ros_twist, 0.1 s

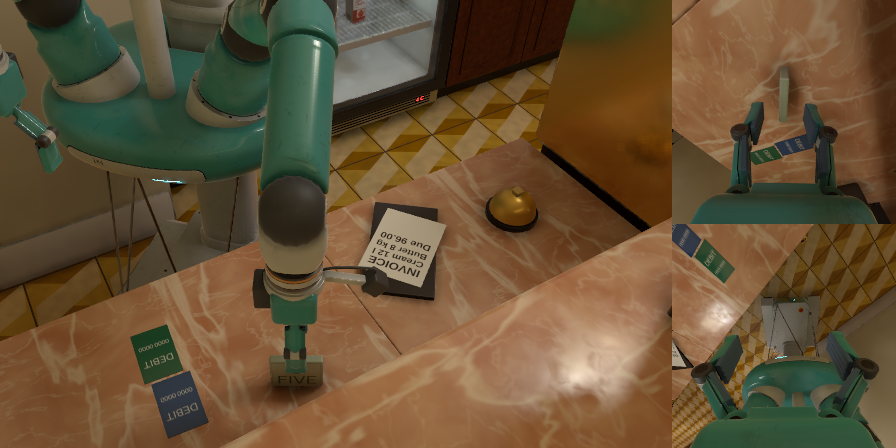R 504 44 258, 0 0 -100, 0 -100 0, 96. L 566 426 94, 0 0 -100, 97 26 0, 48. Camera 1018 578 785, -69 -16 -71, -25 97 2

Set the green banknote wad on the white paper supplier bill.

right_twist: {linear: {x: 0.000, y: 0.000, z: 0.000}, angular: {x: 0.00, y: 0.00, z: 0.00}}
right_gripper: {position: 0.096}
left_twist: {linear: {x: 0.003, y: -0.005, z: -0.047}, angular: {x: 0.00, y: 0.00, z: 0.00}}
left_gripper: {position: 0.048}
